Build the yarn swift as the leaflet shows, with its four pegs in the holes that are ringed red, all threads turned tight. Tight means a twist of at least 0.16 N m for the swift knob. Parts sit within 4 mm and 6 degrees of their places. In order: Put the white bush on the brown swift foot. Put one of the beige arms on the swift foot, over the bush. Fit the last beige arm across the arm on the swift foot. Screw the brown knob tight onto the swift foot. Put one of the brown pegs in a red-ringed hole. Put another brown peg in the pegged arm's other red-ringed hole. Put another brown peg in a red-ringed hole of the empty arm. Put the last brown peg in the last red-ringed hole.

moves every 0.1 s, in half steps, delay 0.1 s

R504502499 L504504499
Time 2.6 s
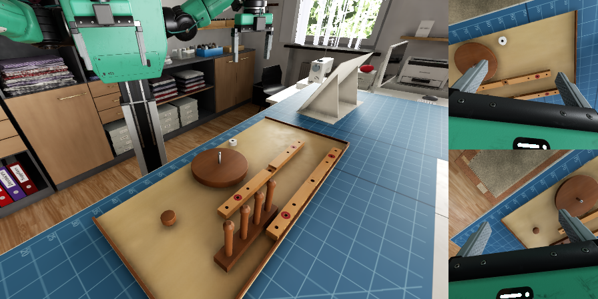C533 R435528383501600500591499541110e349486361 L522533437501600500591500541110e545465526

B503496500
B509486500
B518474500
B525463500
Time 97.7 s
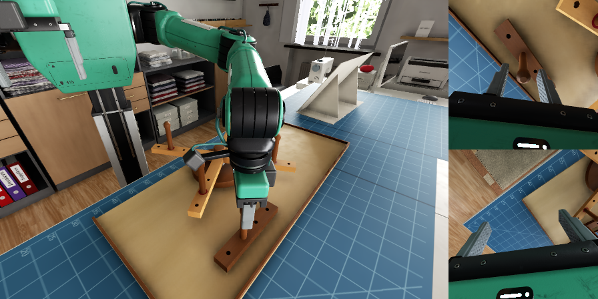C533 R415528351501600500591499541110e329486329 L509584318500600500496500600046e511526411

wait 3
L502504499
hold
hold
L502494499
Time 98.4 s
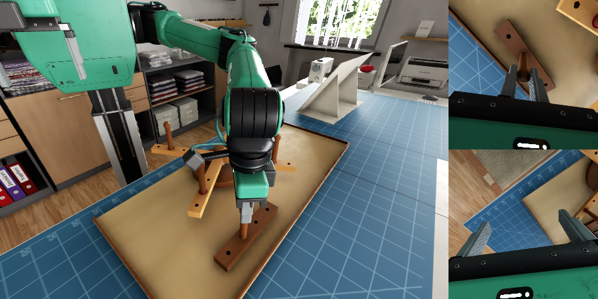C533 R415528351501600500591499541110e329486329 L509584318500600500496500600019e511526410

L503480497
L505454497
L504432501
L503430518
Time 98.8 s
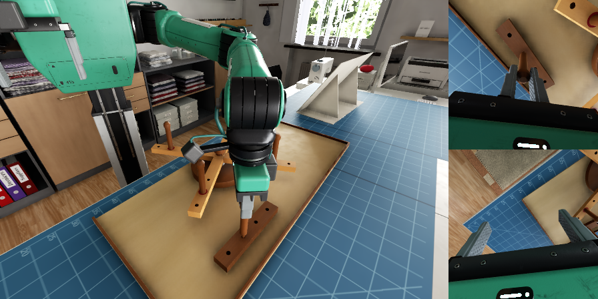C533 R415528350501600500591499541110e329486329 L509579318500600500496500600019e511524411

L501446540
L501472571
L501492596501500502500
L501502608
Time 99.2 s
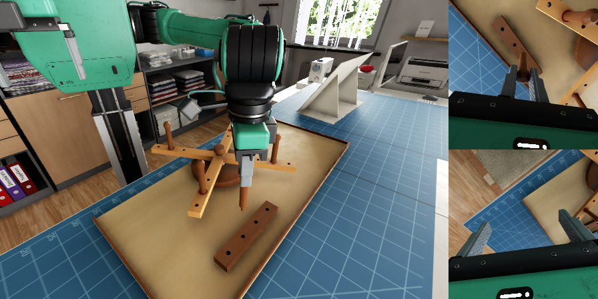C533 R415528350501600500591499541110e329486329 L509566327501600500496501600019e519519419

L498504612
L496506611
L497506609
L498506612
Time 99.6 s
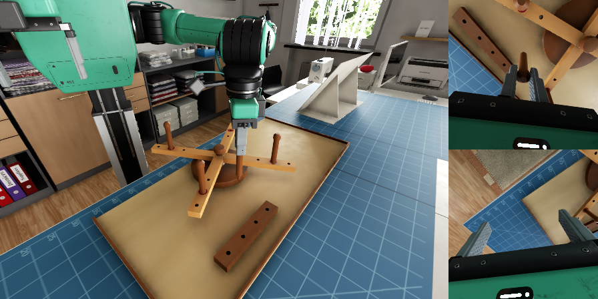C533 R415528351501600500591499541110e329486329 L508566351500600500496501600019e531520441

L498506612
L498506612
L498506612
L499506610
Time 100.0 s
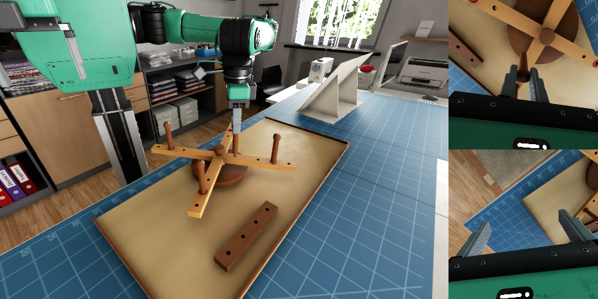C533 R415528351501600500591499541110e329486329 L507566376500600500496501600019e537519464

L499504610
L498504612
L498506612
L498506605
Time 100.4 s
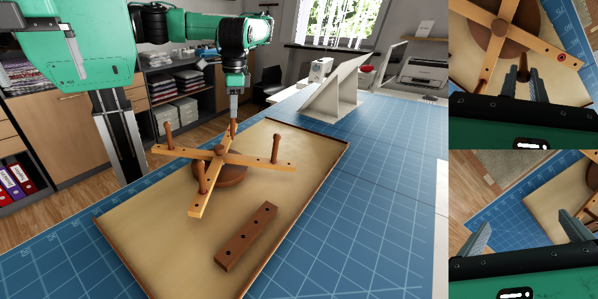C533 R415528350501600500591499541110e328486329 L506566401500600500496500600019e537517488

L499504595
L501504565
L501504535
L503504511
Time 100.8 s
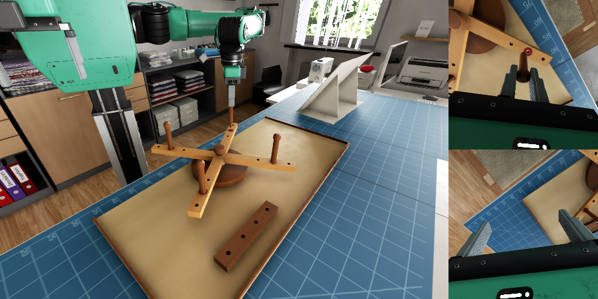C533 R415528351501600500591499541110e328486329 L505566421500600500496500600019e533512509

hold
hold
L502504499
hold
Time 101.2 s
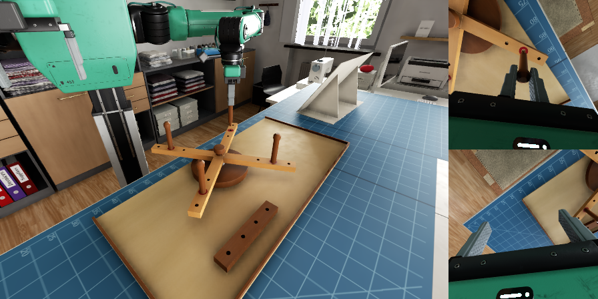C533 R415528350501600500591499541110e328486329 L505566422500600500496500600019e532511511

hold
L504504499
L504504501
hold
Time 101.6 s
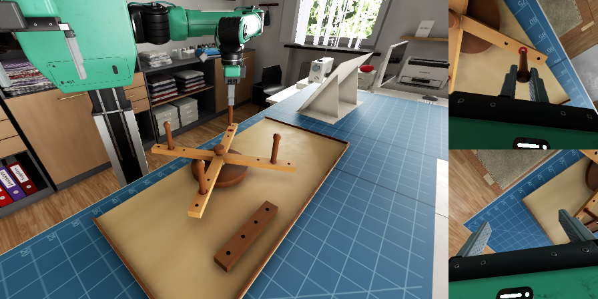C533 R415528350501600500591499541110e329486329 L505566423500600500496500600019e532511512

hold
hold
L505508497500500500496
L505512495500500500509
L505520497
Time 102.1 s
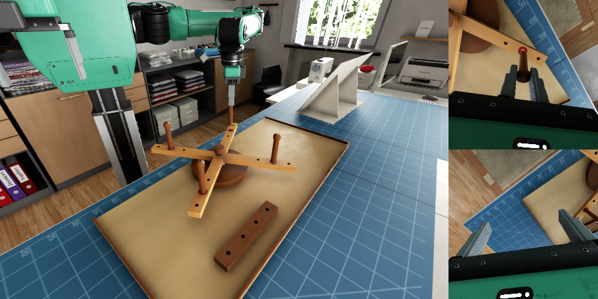C533 R415528351501600500591499541110e328486329 L505567423500600500496500600020e532511511

L504524499
L502522499
L503516497
L502512499
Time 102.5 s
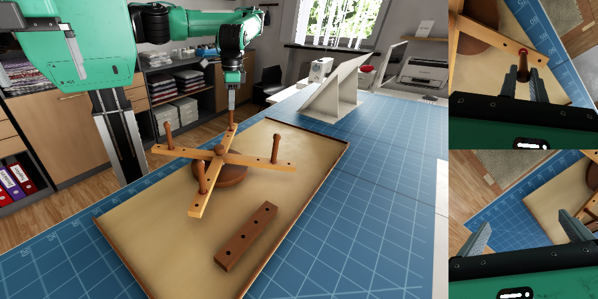C533 R415528351501600500591499541110e328486329 L505570423500600500496500600020e532512511

L502510499
hold
hold
hold
L504510499
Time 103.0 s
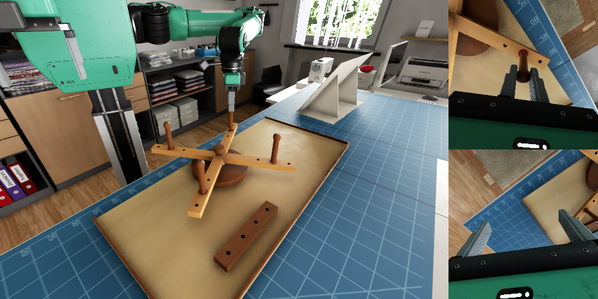C533 R415528351501600500591499541110e328486329 L505572423500600500496500600020e532512511

L504516499
L502518499
L502516499
hold
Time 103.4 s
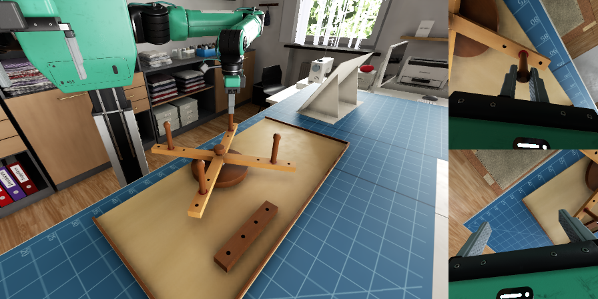C533 R415528351501600500591499541110e328486329 L505574423500600500496500600020e532512511

L502506499
hold
hold
L504504499499500502520
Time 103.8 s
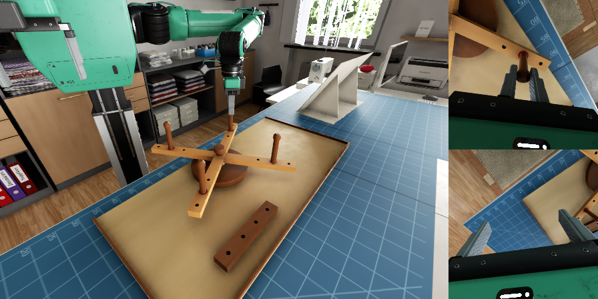C533 R415528351501600500591499541110e328486329 L505575423500600500496500600020e532512511

hold
L502504499500500500500
hold
hold
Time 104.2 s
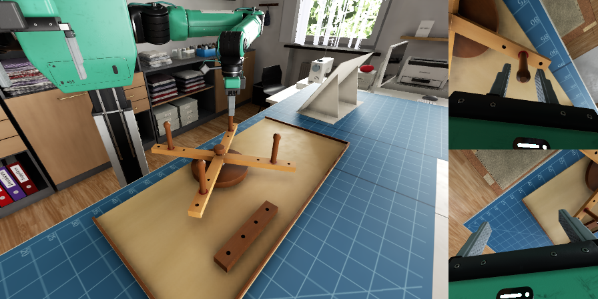C533 R415528351501600500591499541110e328486329 L505575423500600500496500600040e532512511

L504496499
L504486499
L502464499
L502440499500500500520
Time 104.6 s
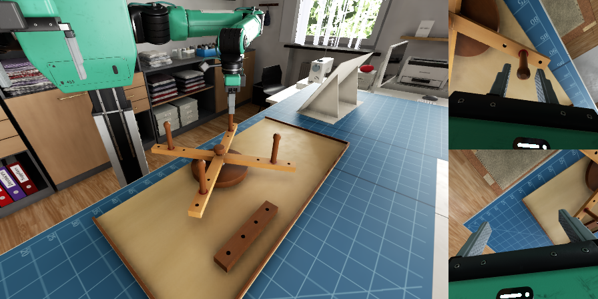C533 R415528350501600500591499541110e328486329 L505572423500600500496500600040e532512511

L497426489
L488424476
L476442458e521502433
L465470440e525502409
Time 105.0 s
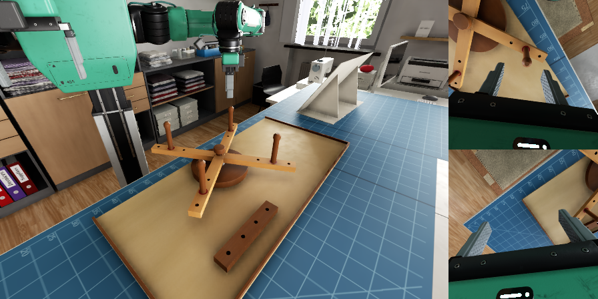C533 R415528351501600500591499541110e328486329 L502554418500600500496500600060e534512505

L465490445
L479498465
L490502483
hold
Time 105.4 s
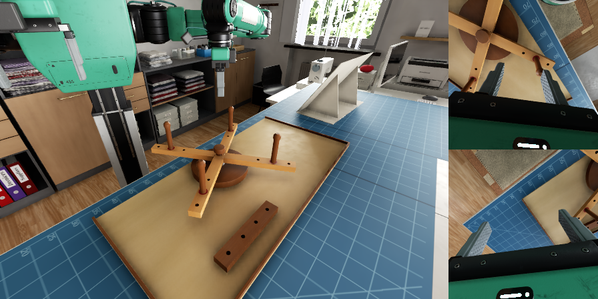C533 R415528350501600500591499541110e329486329 L496552410500600500496500600060e537512494

hold
hold
hold
hold
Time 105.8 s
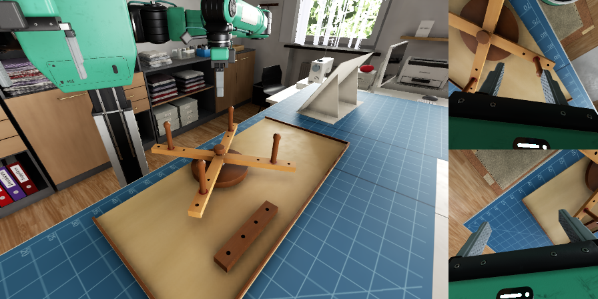C533 R415528351501600500591499541110e329486329 L496552410500600500496500600060e537513493

L503504497
hold
L505504497
hold
hold
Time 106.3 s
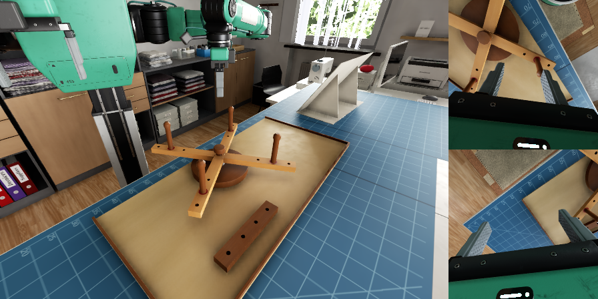C533 R415528351501600500591499541110e328486329 L496552409500600500496500600060e537513492

hold
hold
hold
hold
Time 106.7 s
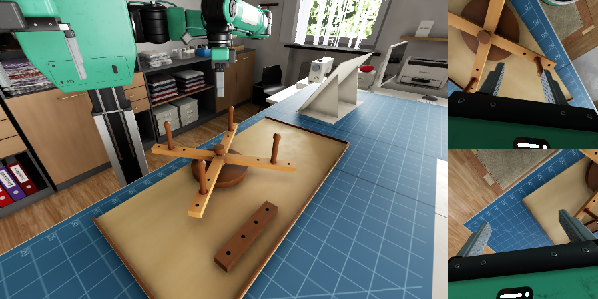C533 R415528350501600500591499541110e328486329 L496552409500600500496500600060e537513492

hold
hold
hold
hold
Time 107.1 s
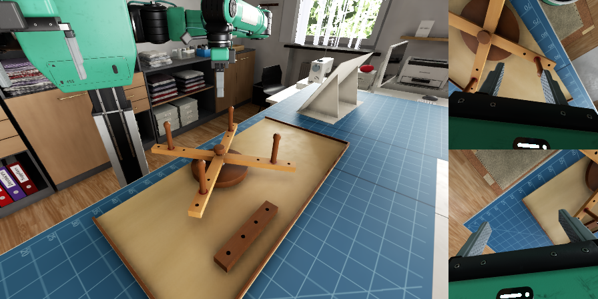C533 R415528351501600500591499541110e329486329 L496552409500600500496500600060e537513492

done
